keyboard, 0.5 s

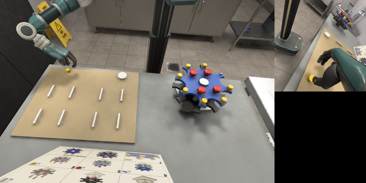R -369 541 576, 3 100 0, 99 -3 -11, 43, tips 15 18 125, 23 76 126, 7 76 125, -10 40 66, -21 39 60. Base. Camera 611, 3 81 59, 100 -4 0

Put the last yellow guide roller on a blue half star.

> a16 f19 s2
